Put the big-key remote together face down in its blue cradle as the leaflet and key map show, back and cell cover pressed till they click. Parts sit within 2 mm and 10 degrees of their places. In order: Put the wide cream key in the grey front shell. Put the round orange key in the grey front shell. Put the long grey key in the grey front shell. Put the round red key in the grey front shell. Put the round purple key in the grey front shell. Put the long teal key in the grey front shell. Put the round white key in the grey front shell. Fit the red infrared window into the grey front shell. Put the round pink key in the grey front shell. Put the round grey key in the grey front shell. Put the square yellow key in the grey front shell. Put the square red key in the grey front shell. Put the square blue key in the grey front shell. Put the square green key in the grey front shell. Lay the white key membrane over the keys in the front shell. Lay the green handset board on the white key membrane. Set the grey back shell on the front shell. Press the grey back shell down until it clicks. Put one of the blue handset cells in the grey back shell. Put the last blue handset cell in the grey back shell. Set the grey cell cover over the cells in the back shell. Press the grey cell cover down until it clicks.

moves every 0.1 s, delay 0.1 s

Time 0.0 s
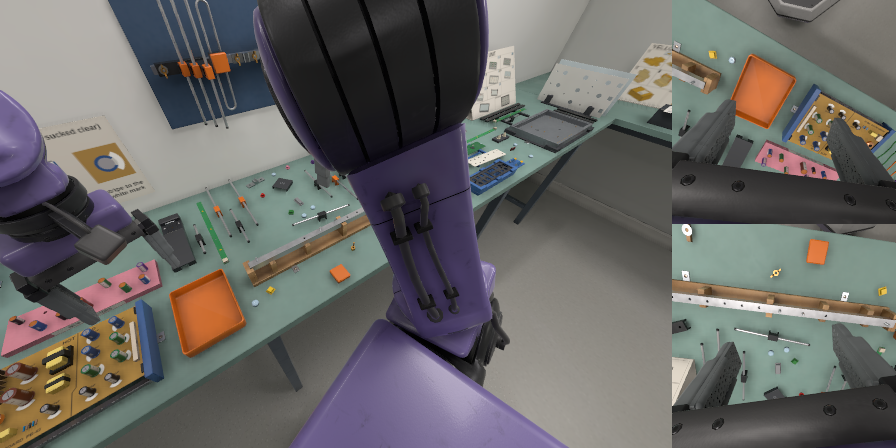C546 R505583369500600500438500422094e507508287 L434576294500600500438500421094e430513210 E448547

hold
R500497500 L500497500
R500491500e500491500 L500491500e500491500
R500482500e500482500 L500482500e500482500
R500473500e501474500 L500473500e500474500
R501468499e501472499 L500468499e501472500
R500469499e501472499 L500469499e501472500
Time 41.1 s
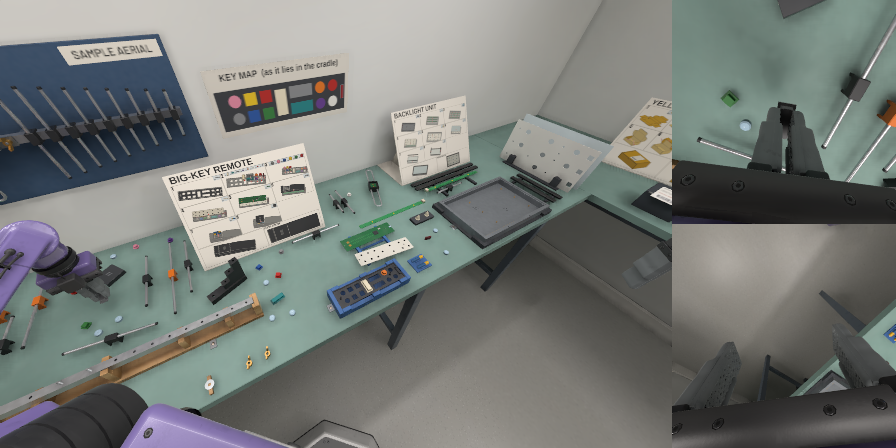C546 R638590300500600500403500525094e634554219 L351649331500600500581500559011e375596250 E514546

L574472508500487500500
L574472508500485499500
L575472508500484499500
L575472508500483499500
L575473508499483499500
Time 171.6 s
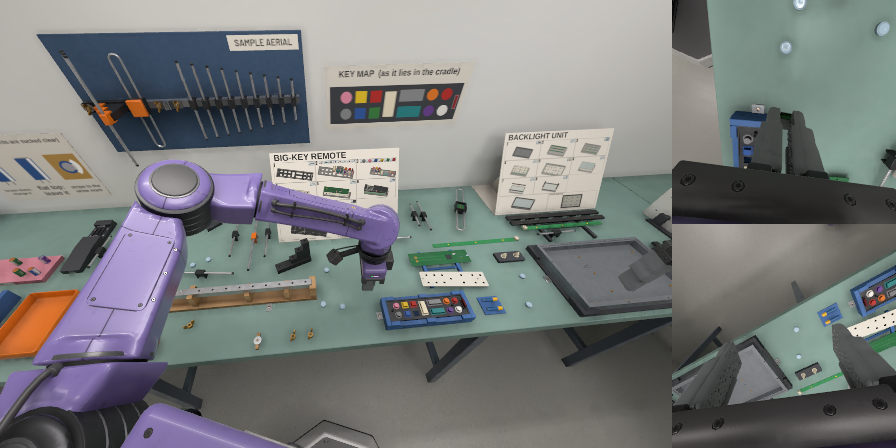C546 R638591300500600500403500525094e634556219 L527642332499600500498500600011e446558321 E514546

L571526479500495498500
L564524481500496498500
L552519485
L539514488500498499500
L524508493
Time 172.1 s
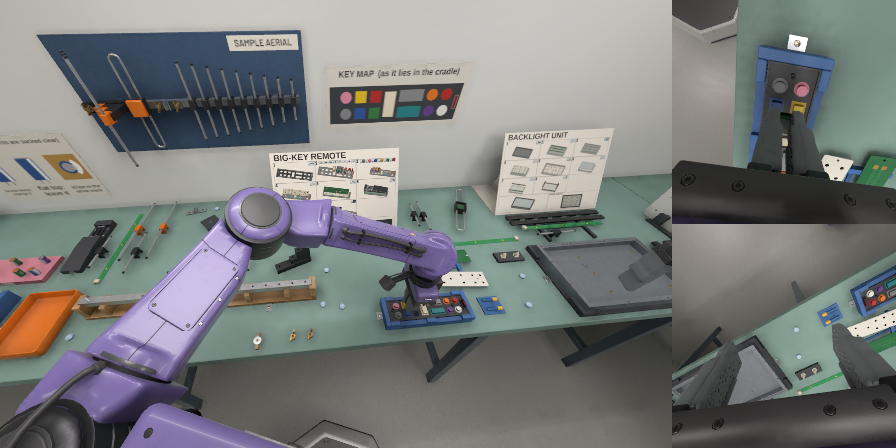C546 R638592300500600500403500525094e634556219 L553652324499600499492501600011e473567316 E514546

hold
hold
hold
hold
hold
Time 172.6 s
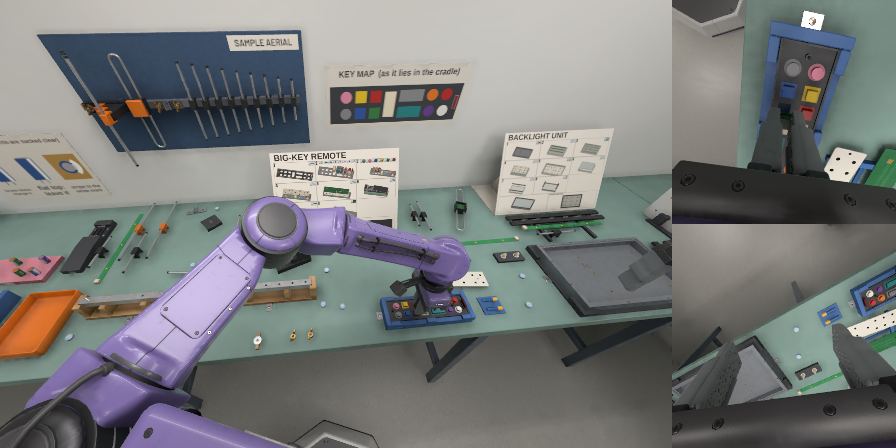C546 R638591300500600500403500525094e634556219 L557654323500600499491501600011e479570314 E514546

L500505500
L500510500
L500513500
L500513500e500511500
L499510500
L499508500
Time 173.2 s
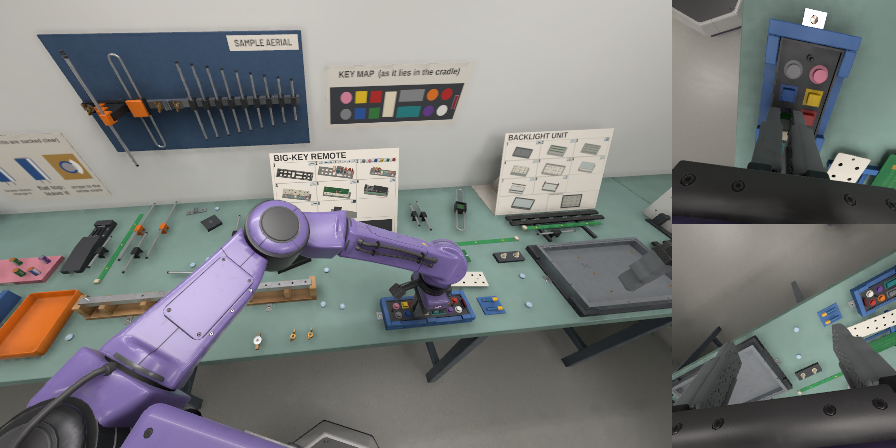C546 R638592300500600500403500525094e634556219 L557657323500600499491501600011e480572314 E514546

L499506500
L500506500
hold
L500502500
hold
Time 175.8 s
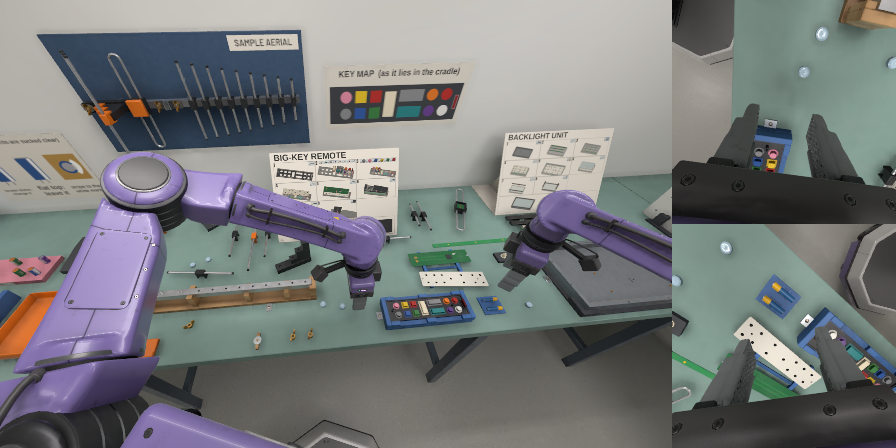C546 R608635335500600498448499414062e626560253 L513640325501600501491499600050e438555320 E514546

R465548538502462500500 L420481503e423498471
R469543534501469500500 L420481503e423504464
R475535528501477500500 L421481503e425510457
R482527521501484500500 L421481503e429516450
R489516513 L421481502e434524444
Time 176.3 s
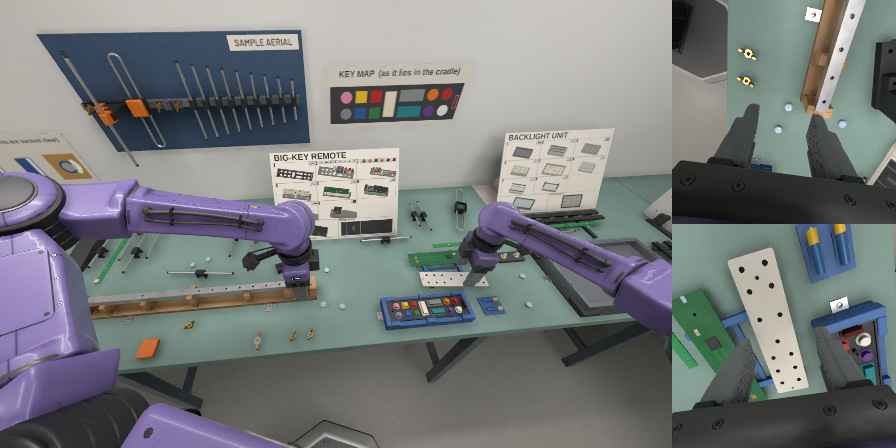C546 R596654349500600499494499400062e615572271 L480632327501600500491500600050e405554307 E514546

R495507506501496500500 L421481502e442532441
L422480502e450539439
L421481502
L421481503
L421482503
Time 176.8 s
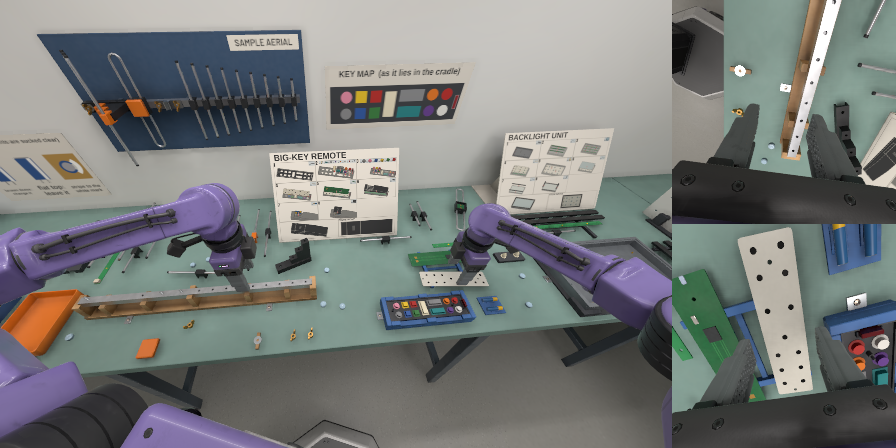C546 R594656352500600500500500400062e611575274 L451625328501600500491500600050e380568283 E514546

L421481504
L420482503
L420481503
L421482503
L426482503
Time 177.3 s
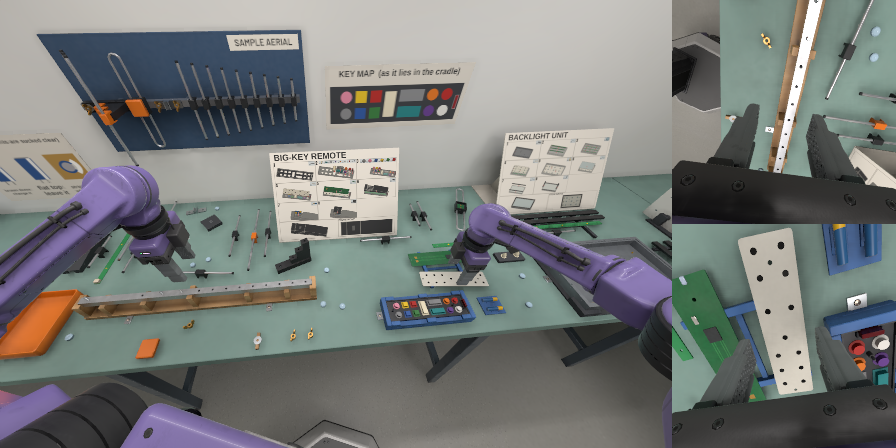C546 R594656352500600500500500400062e611575274 L419617330502600500492500600050e374586263 E514546

L433484503
L446487502e498495489
L459491501e498492492
L475494500
L488497500
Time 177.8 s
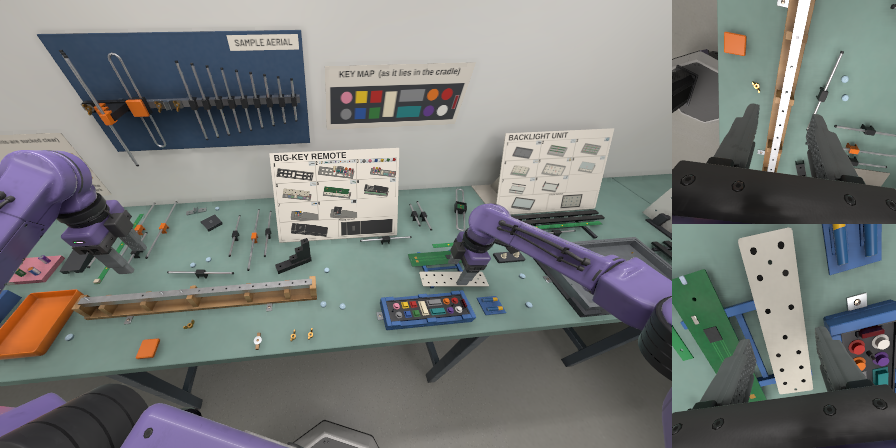C546 R594656351500600500500500400062e611575274 L393611331501600500492500600050e373588256 E514546

hold
hold
hold
R500507500
R500513500
R501520500
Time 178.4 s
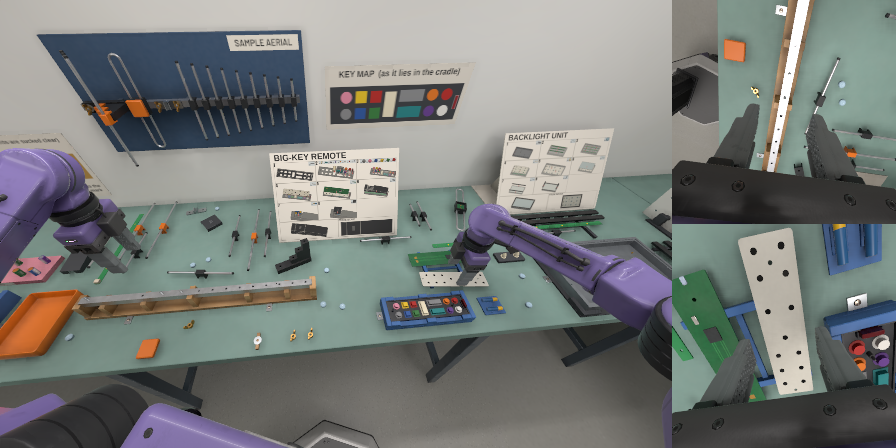C546 R594657352500600500500500400062e611575274 L390610331500600500491500600050e373587256 E514546

R501521500
R500518500
R500513500
R500506500
hold
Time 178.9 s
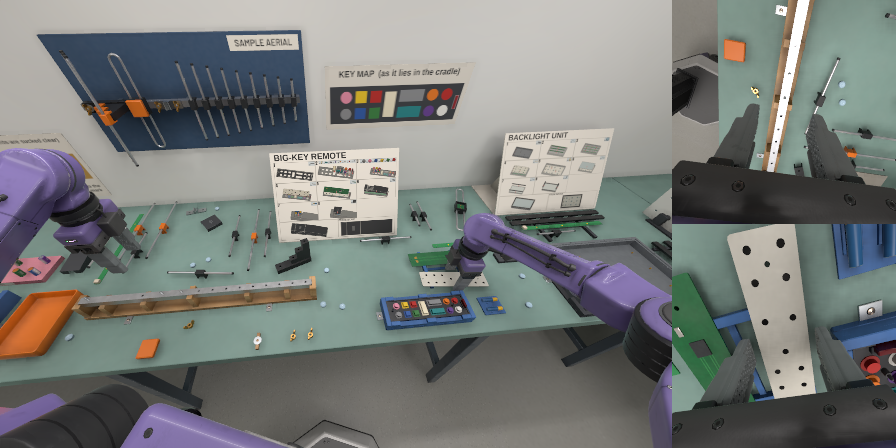C546 R594664352500600500500500400062e609579275 L390610331500600500491500600050e373587256 E514546

hold
hold
R500500500500500500484
hold
hold
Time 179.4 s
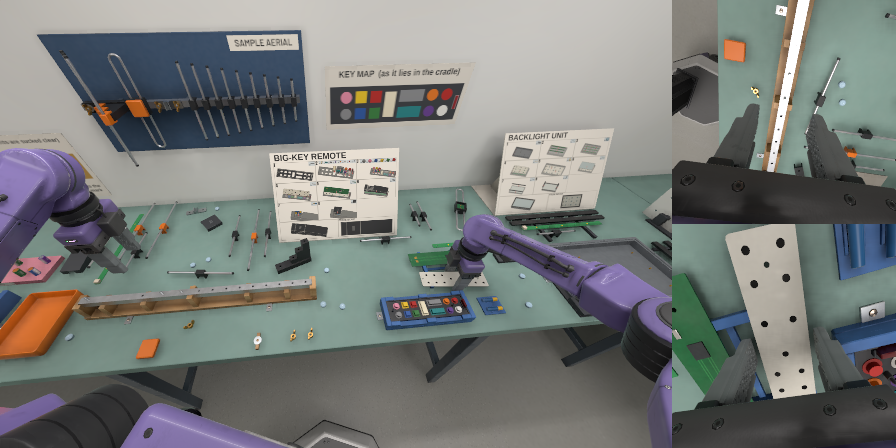C546 R594665352500600500500500400049e609579275 L390610331500600500491500600050e373587256 E514546

hold
R500500500500500500495
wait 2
R500493500
R500485500e505495495
R500475500
R498469499
R486472494500499500500
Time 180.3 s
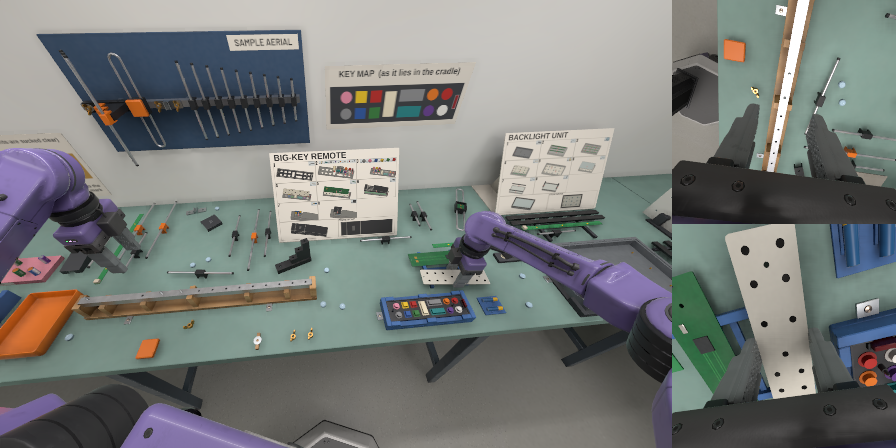C546 R594661352500600500500500400049e611578274 L390610331500600500491500600050e373587256 E514546

R472478487500498500500
R456486480500496500500
R446491476500495500500e500489500
R444497476500494500500e497493502
R448503478500495501500e494496505
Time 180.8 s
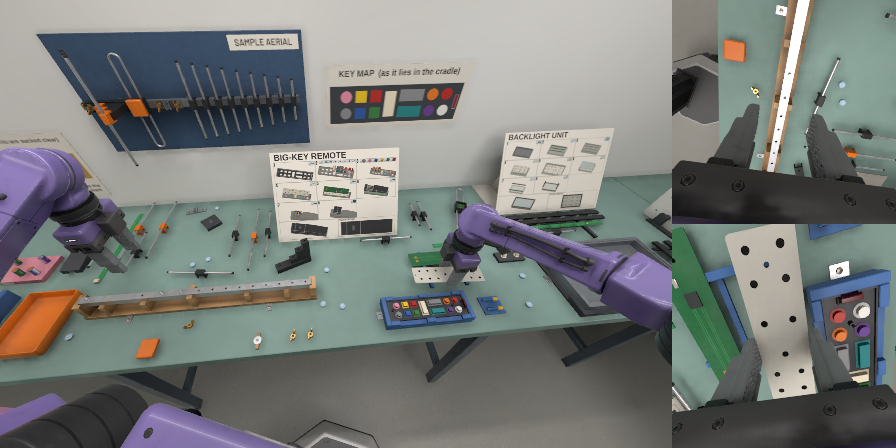C546 R584652347500600501502501400049e612570273 L390610331500600500491500600050e373587256 E514546

R459506482499496501500e493499506
R469506486e493500506
R482504491
R491502496500499500500
hold
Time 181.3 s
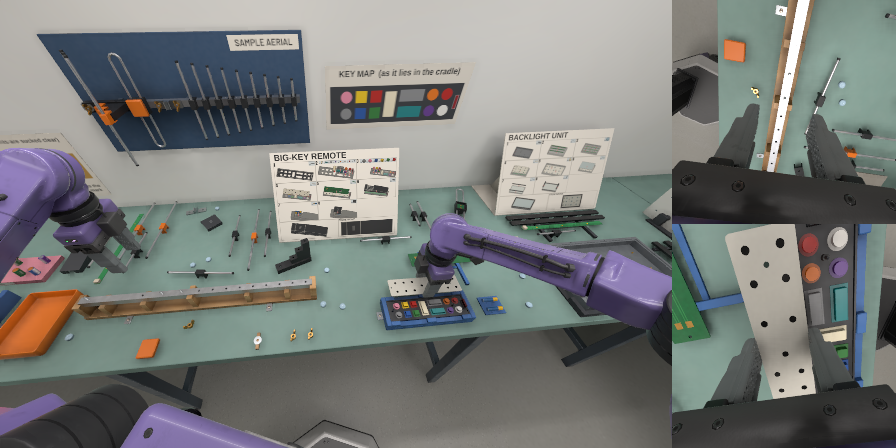C546 R566654340500600500508500400049e610570275 L390610331500600500491500600050e373587256 E514546

hold
hold
R501500495
R501500489
R502501481
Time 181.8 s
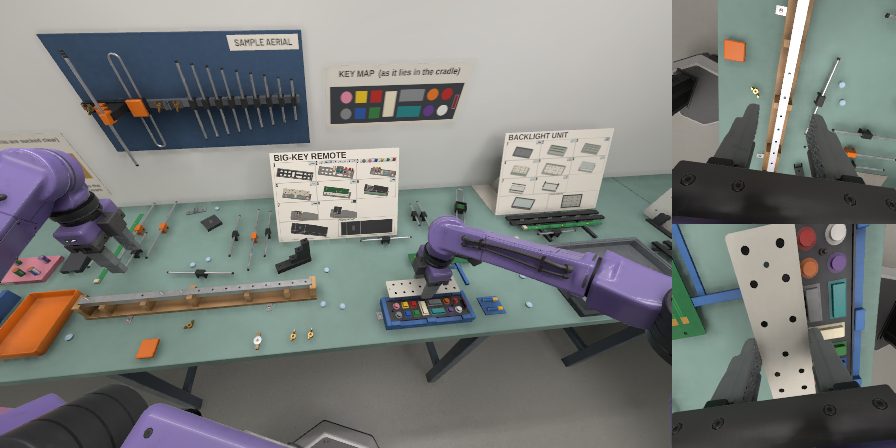C546 R564654339500600500509500400049e610570275 L390610331500600500491500600050e373587256 E514546

R503503477
R503504475
R503505477
R502505481e511504490
R502506486e507503493
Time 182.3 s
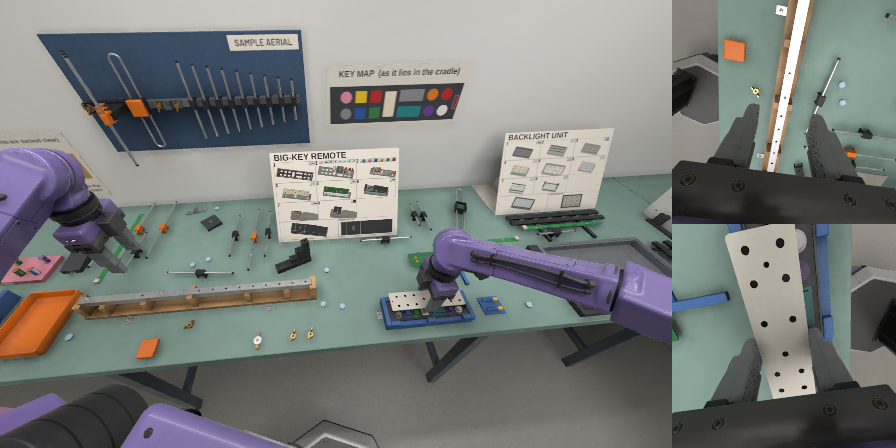C546 R565655329500600500509500400049e614568271 L390610331500600500491500600050e373587256 E514546

R501505492e504503496
R501505497e501502499
R500505499
R500506500
R500506500
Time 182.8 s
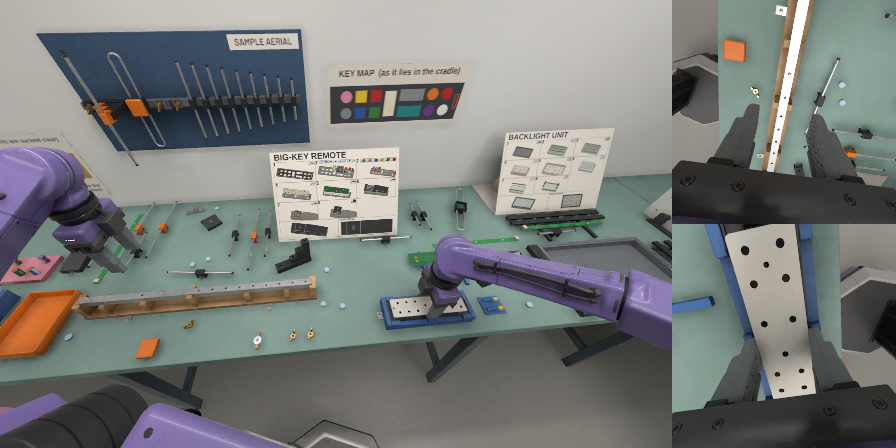C546 R565657326500600500509500400049e616569269 L390609331500600500491500600050e373587256 E514546

R500505500
hold
hold
hold
R500500500500500500510
R500500500500500500508
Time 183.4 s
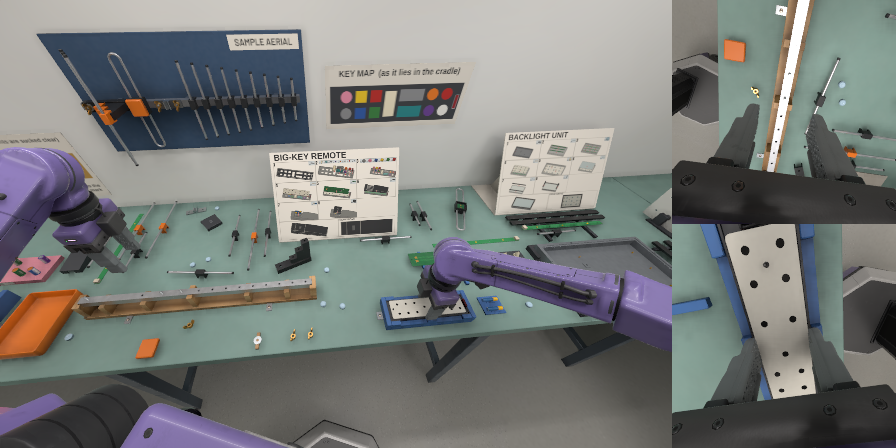C546 R565659327500600500509500400049e616570269 L390610331500600500491500600050e373587256 E514546

hold
hold
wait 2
R500494500
R500488500
R500478500
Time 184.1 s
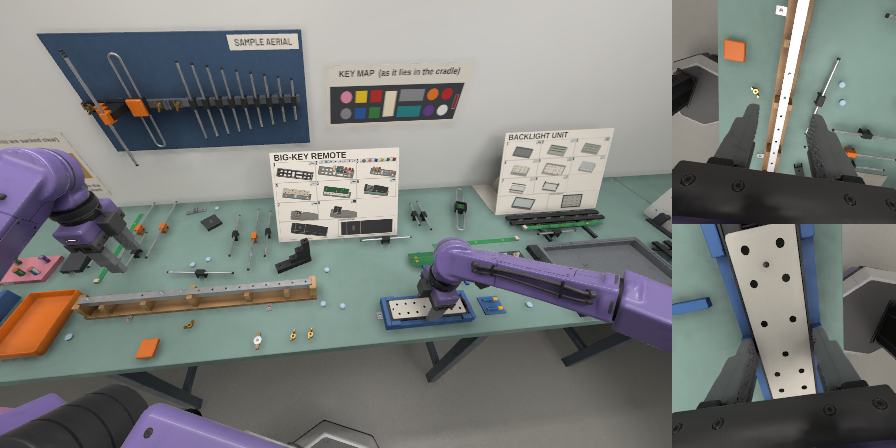C546 R565659327500600500509500400057e616570269 L390610331500600500491500600050e373587256 E514546

R502474503
R508476516500500498500e497492502
R517483533500500495503
R527488551501500491500
R533491563501500488500e469501527
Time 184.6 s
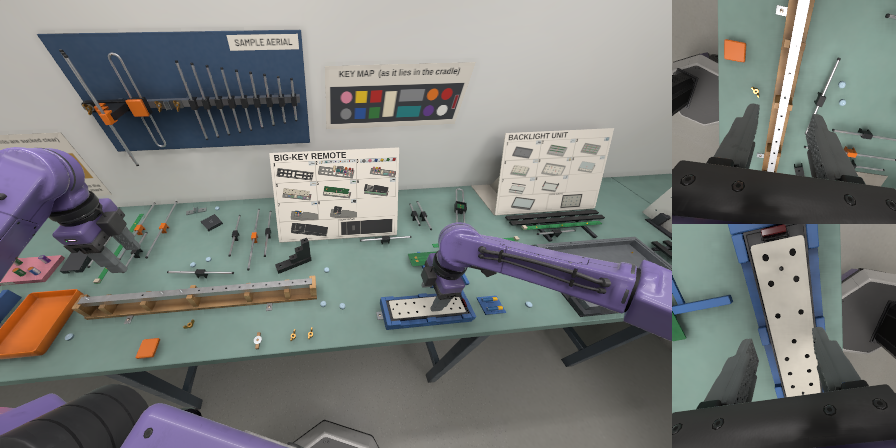C546 R568650331502600500509500400057e616566270 L390609331500600500491500600050e373587256 E514546

R536498569502500485500e460510533
R536507569502500484500e453519534
R534514564502500486500e449527533
R530517558502500488500e445534528
R524516547502500491500
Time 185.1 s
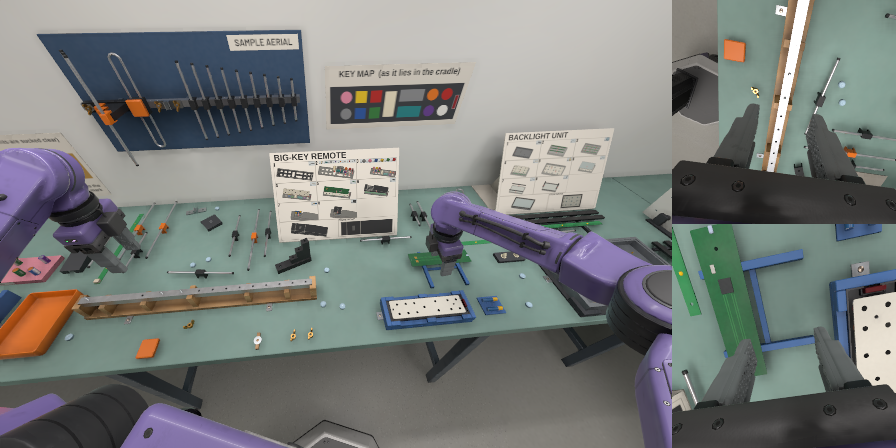C546 R582650358521598501509499400060e599571282 L390610331500600500491500600050e373587256 E514546

R518514535502499493500
R511508520
hold
hold
hold
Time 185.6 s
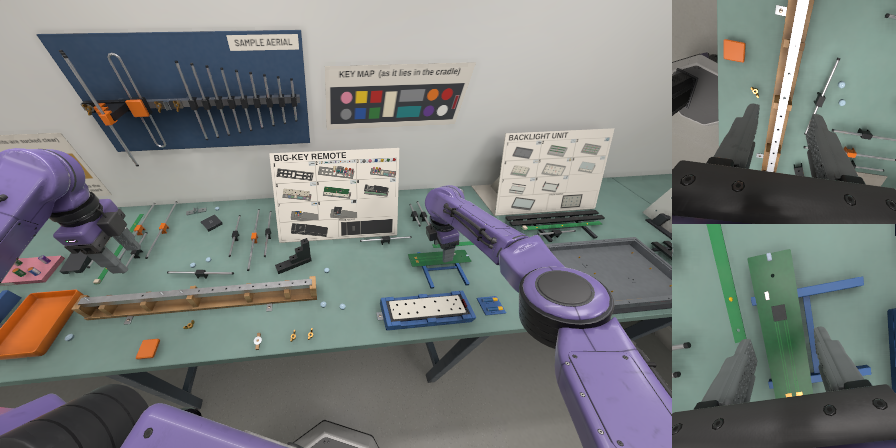C546 R589655371529596502509499400060e582582289 L390610331500600500491500600050e373587255 E514546

hold
hold
R502507501
R504514501
R505521500
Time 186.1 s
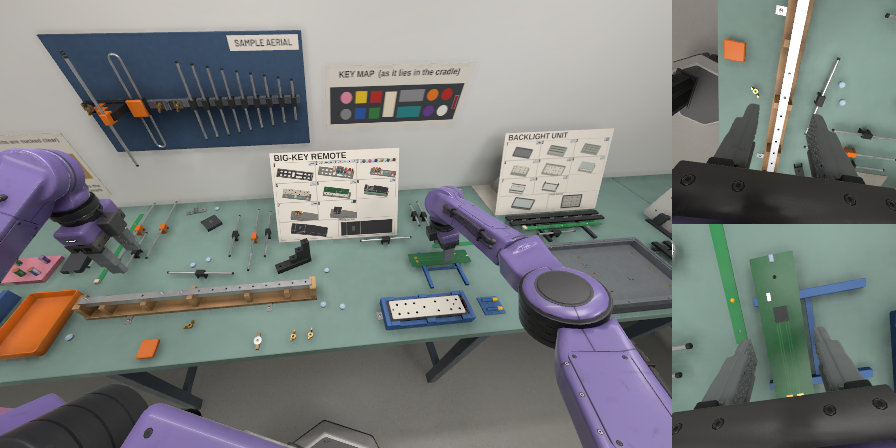C546 R589656371529596503509500400060e582582289 L390610331500600500491500600050e373587256 E514546

R505521501
R503518500
R501512500
R500507500
hold
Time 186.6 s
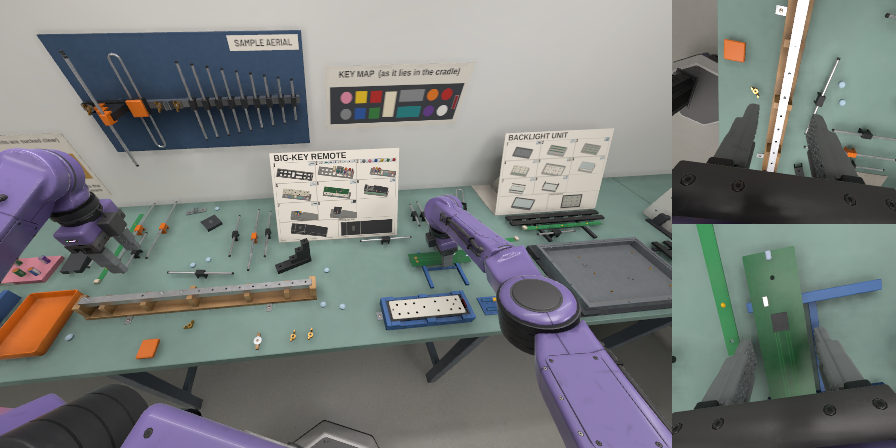C546 R591663371529596503509500400060e577588289 L390610331500600500491500600050e373587256 E514546

hold
hold
hold
R500500500500501500486
hold
